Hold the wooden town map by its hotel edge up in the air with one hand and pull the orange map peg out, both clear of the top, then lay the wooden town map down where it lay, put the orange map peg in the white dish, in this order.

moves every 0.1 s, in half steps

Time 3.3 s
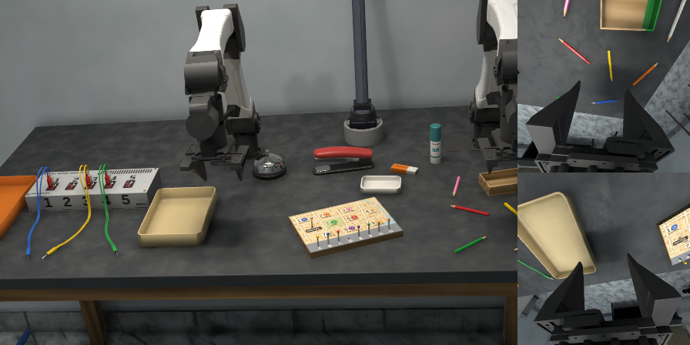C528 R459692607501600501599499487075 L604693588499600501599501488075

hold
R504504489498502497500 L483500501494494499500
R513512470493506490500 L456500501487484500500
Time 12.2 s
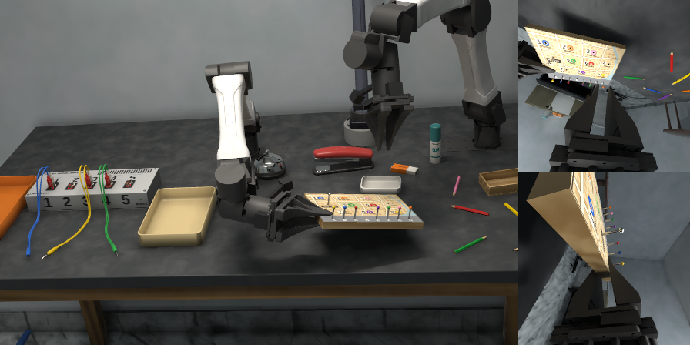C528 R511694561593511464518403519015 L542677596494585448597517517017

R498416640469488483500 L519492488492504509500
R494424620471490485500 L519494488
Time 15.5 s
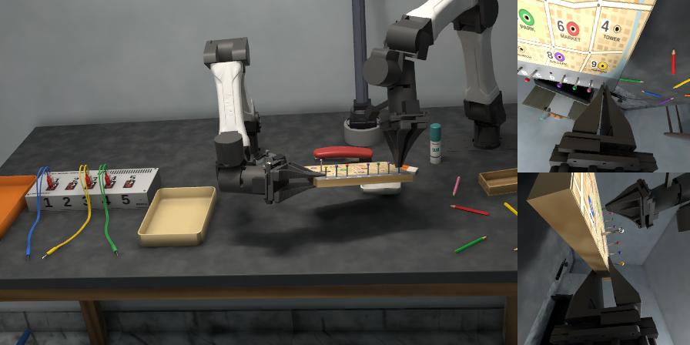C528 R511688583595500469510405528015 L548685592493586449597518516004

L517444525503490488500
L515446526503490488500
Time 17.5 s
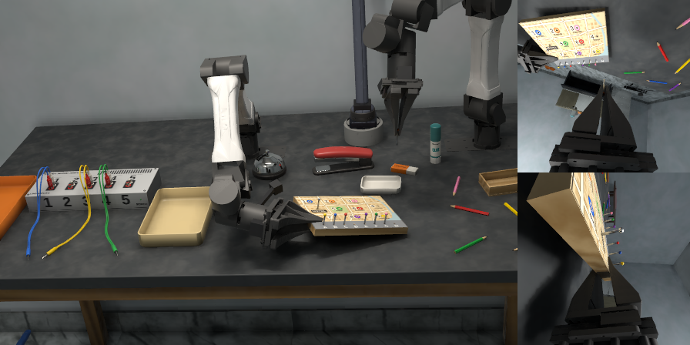C528 R507708574594518470521403507015 L550676609481580443598514487004

R496524501506498498500 L482516549478550504500
R496522501501498502510 L484518548479548506500
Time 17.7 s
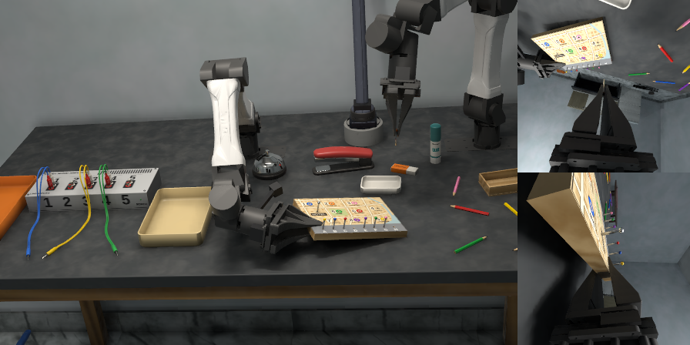C528 R507710574594519470521402504015 L550678613475578443596513476004

R497520502496496511505 L481522545479548506500
R497518502493496520500 L481526542479546506500
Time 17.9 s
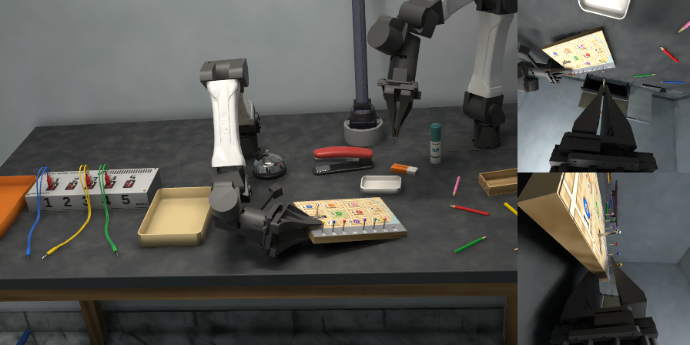C528 R506711574594519471522402505020 L550680617469576443593512466004

R494514499489498531505 L480534543479548506500
R493510498485498539512 L477542545478548507500
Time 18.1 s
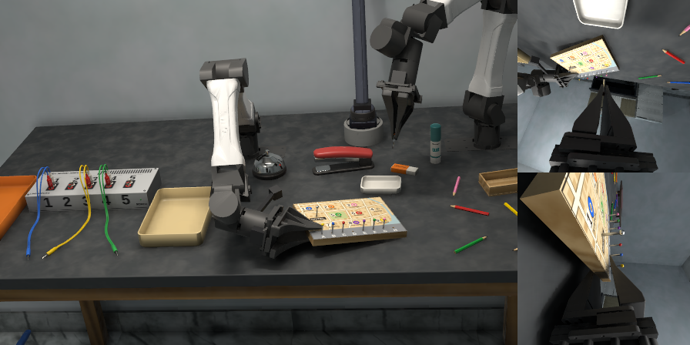C528 R506713574593524471526404505025 L550683621464575444589510456004

R494502495483498541500 L478552547479548506500
R497490492481498537500 L479556549479548506500
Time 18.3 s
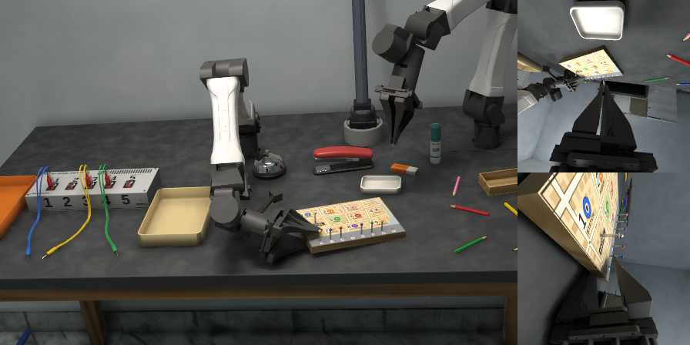C528 R506716575591531471534406506032 L550688625459573445584508447004

R489490496485496529500 L478554544480544507500
R478496497492496519500 L479550541483540508500
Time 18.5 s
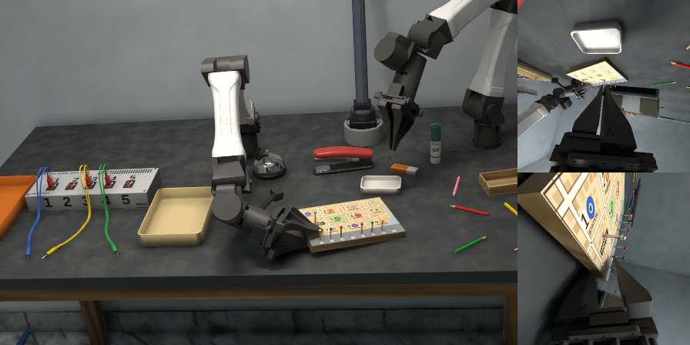C528 R506716575589536471540409509032 L550694629454572448578505438004

R461498495496496511500 L482542536485534507500
R450500493499498506500 L483532528488528507500
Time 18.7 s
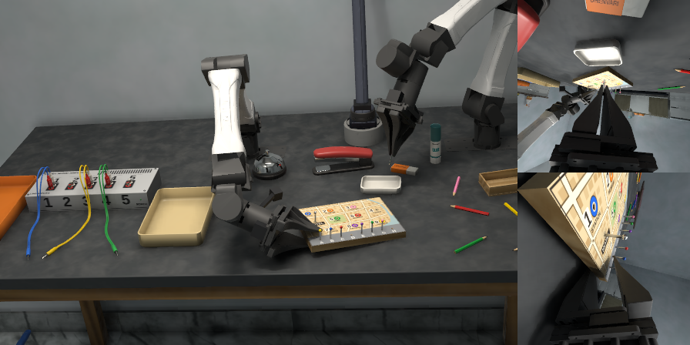C528 R505716575588539472543410510032 L550699632450571450573503432004

R440494488 L486520521490522507500
R439492483 L490510513
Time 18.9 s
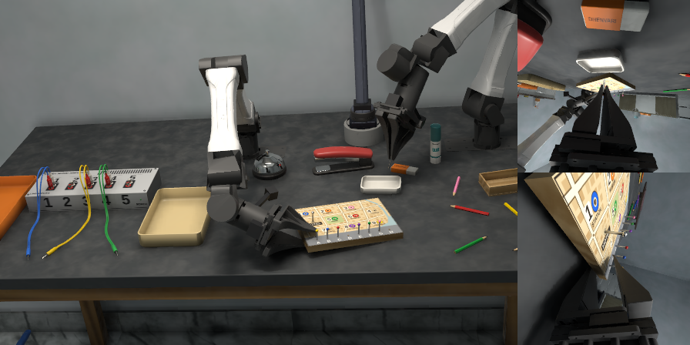C528 R501715574587540472544411510032 L550702634448570452569502428004

R452490486499500498500 L489502508495510506500
R471490492498498497500
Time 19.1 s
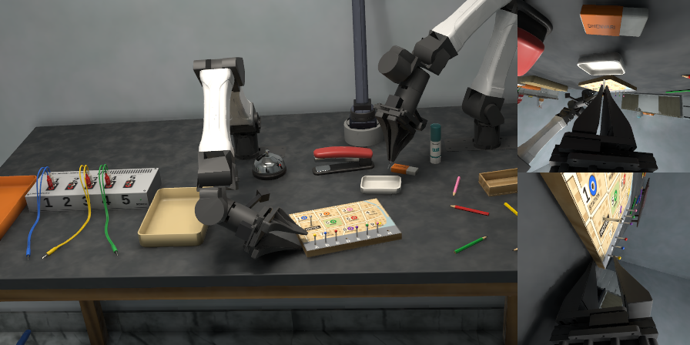C528 R496714572586541470545411510032 L550703634446569452568502427004

R488492497
hold
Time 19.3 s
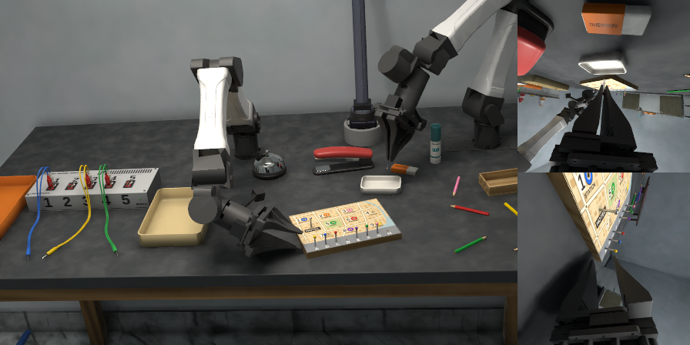C528 R495713571586540470545412512032 L549702635445569452568502426004

hold
hold
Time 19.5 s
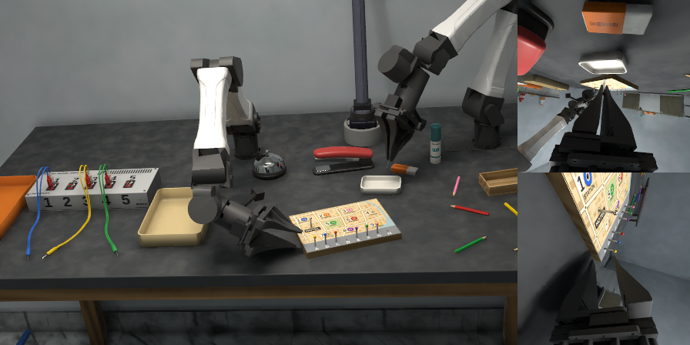C528 R495713572587540470545411512032 L549702635445568452567502426004

R494494502505498496500 L477506490498496501500
R488480497506498495500 L460516477499490498500
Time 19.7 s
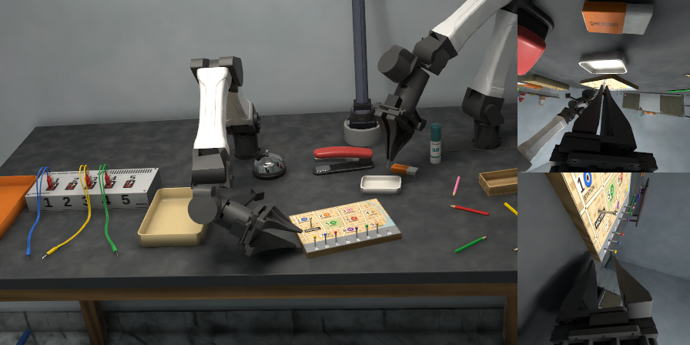C528 R495713572587540471545411511032 L549702634445568452568502426004

R476462488 L452530474499488496500
R467450480505498496500 L454532472
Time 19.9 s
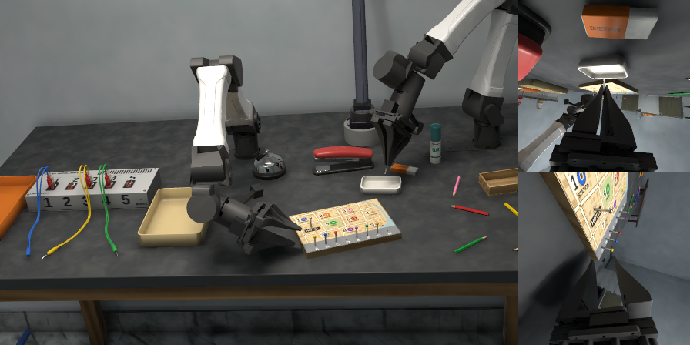C528 R494710571587540471545411511032 L547707633449572452569500427004

R460446477 L462524476497492502500
R463450481 L474522482496496505500
